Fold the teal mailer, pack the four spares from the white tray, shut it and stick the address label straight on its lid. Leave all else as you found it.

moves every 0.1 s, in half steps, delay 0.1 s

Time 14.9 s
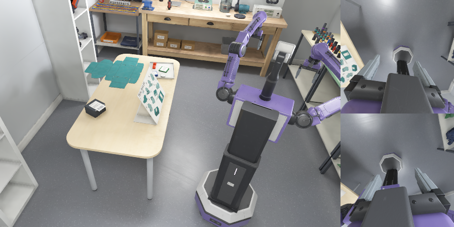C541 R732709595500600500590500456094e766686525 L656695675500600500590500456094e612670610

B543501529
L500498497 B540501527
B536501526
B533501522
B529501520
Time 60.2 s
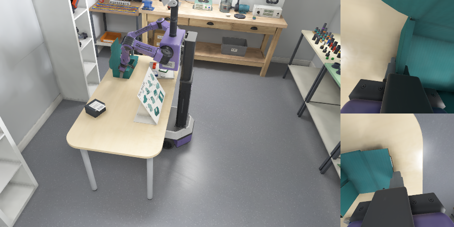C541 R408819848500600496515504599000e484736869 L393826746475597503514500599013e426710691

R489454437455500507500
R488462426451500505500
R488482423449500507500
R489504427449500507500
R492540448458500505500
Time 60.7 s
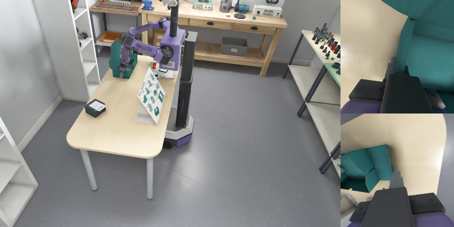C541 R406809835494593463513537592000e488736871 L393826746475597503514500599013e426710692

R496576472470500503500
R497584502487502503500
R502582519501502502500e494534492
R502552509508504507500
R500516490508508514500
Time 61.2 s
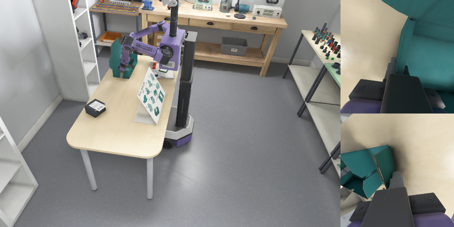C541 R405824834493589454513546588000e486743870 L393826746475597503515500599013e426710691

R496462478506512524500
R493424472507514528500 L498504501
R493408462509516531500
R492412451511514530500
R495440458507510522500
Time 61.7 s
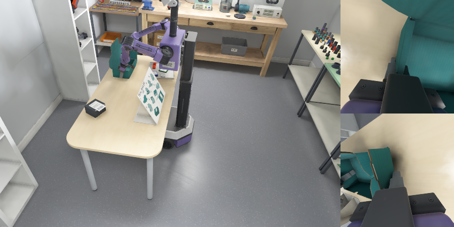C541 R405812828472588462513543589000e495738874 L393826746475597504515500599013e426710691

R495468474
hold
hold
hold
R500500500500500500540
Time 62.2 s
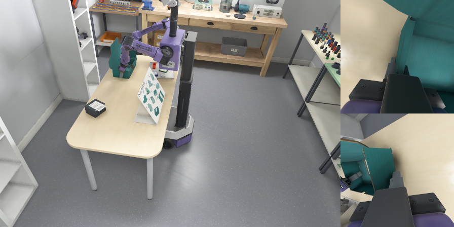C541 R404808825467587464513542590000e497736875 L393826746475597504515500599013e426710691

R500500500500500500540
R500500500500500500540
R500502497500500500520
hold
hold
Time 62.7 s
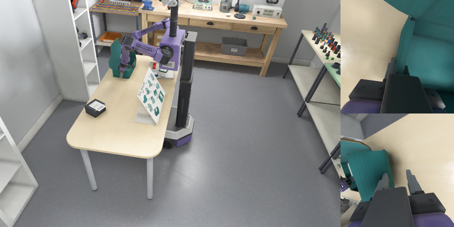C541 R404808825466587464513543590049e497736875 L393826746475597503515500599013e426710692

R499502493499500498500
R493492455492500499500e482508494
R487482411487500500500e469508489
R483480387493500501500
R484486388506500498500
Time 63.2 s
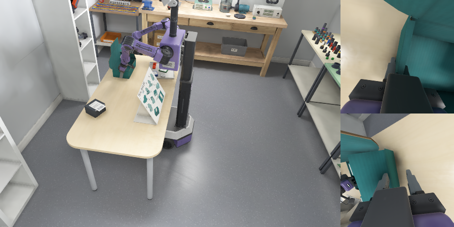C541 R403806817466585460513546587049e495737874 L393826746475597503515500599013e426710691

R487500411523498497500
R491520433536500495500
R495546464543500494500
R498566491548500493500e430500456
R501574507549500492500e437508455
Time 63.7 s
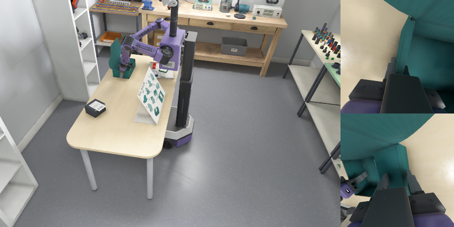C541 R401810802469593480514526596050e478735866 L393826746475597503514500599013e426710692

R501574512549500492500 Le500502500
R501560517548500493500
R502548522545500496500
R499526518532500498500
R500514513519500498500
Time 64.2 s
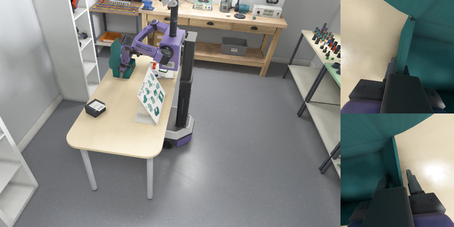C541 R401821804473596509515495599050e467736857 L393826746475597504514500599013e426710691

hold
hold
hold
hold
hold
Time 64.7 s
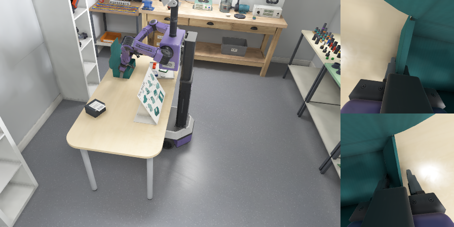C541 R401822805474596512515491599050e466736856 L393826746475597504514500599013e426711691

R501504504497500500460
R501504504496500501460
R501504504488500501460
R500502503486500501490
R500504497488500501491
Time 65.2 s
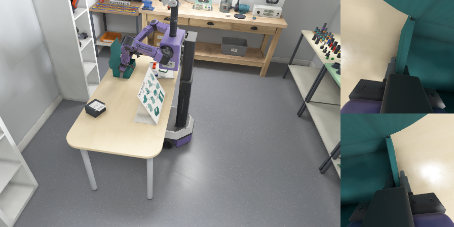C541 R401822806473596506515498599018e469737859 L393826747475597504515500599013e426711691

R498502501496500501491
R500502500498500501492
R500502500500500500492
R500502500502500499493
hold
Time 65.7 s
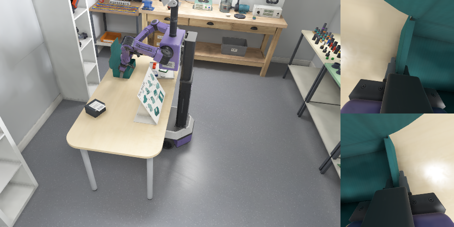C541 R401822806472596504515500599014e470737860 L393826747475597504515500599013e426711691

hold
hold
hold
R500504500500500500506
R498508501
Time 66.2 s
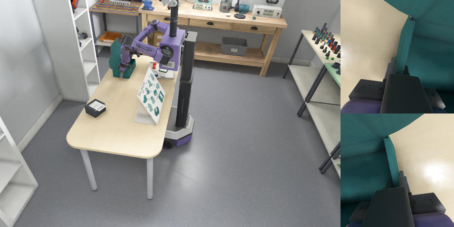C541 R401822806473596504515500599014e470737860 L393826747475597504515500599013e426711691

R500514503
R501522504
R499530506
R499536506
R499536506
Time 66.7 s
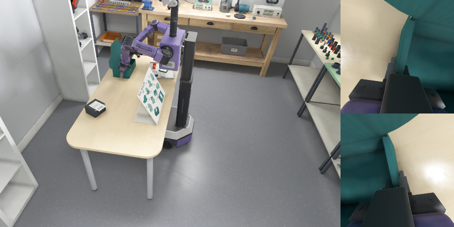C541 R401824806472596504515500599014e469738859 L393826747475597504515500599013e426711691

R499536506
hold
R499532506
hold
hold
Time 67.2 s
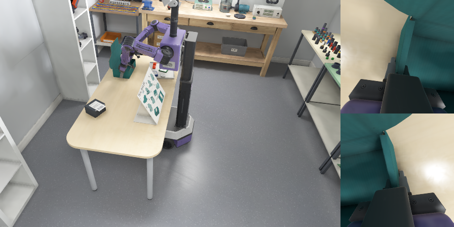C541 R401825806474596504515500599014e469738859 L393826746475597504514500599013e426711691

hold
hold
R498532507
R498536507
R498538507
hold
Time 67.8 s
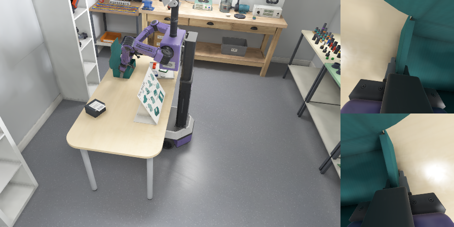C541 R402826806474597504515500599014e469738859 L393826746475597504514500599013e426711691

hold
hold
hold
hold
hold
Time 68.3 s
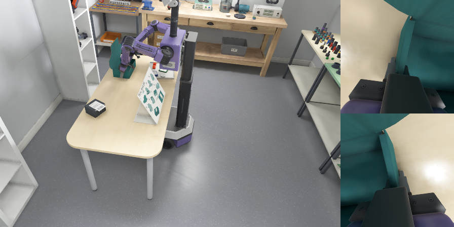C541 R402826806474597504515500599014e469738859 L393826746475597504514500599013e426711691

R500518503501500502490 L496502501
R505500496 L502496496500500500500
R524478479 L522478480
R550458456e511484511 L548460458
R576454435500500503500e506482508 L578456434e526430455
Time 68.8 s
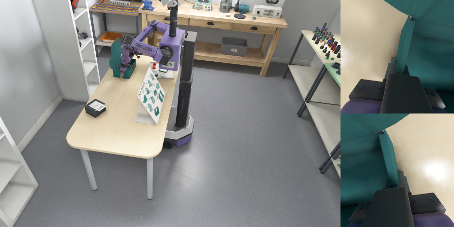C541 R404824803475597504516500599013e469737859 L396823744474597504514500599013e427706690

R597468419e499488498 L600470420e525440450
R605496413e485498487 L606498412e520462451
R597516417e477508477 L602518416e511482456
R575532437e477518477 L578532437e499504470
R546536462 L550536461e492520483
